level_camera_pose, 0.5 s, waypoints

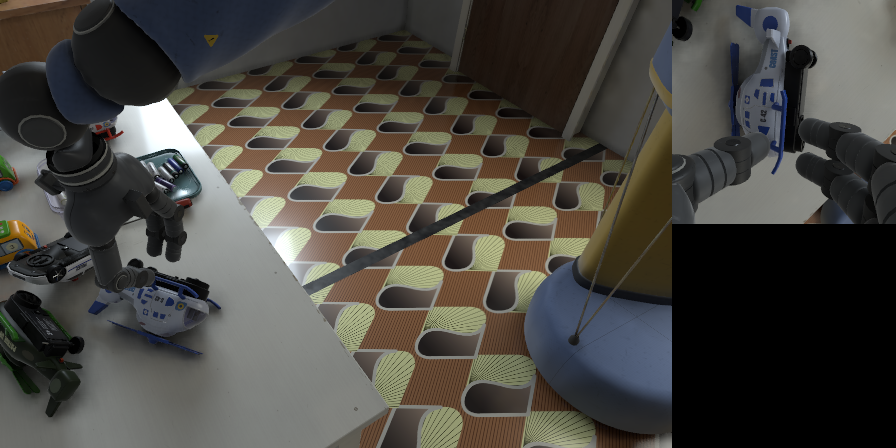R -238 490 414, 8 99 15, 33 -17 93, 21, tips 0 -23 176, 15 21 178, -15 21 178. Camera 1378, 1 71 71, 100 -2 0
R440622353508599515533483593021t500500500i500500500m500500500

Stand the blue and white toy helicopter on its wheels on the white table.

R441633355507599515533483593021i500501500m500501500
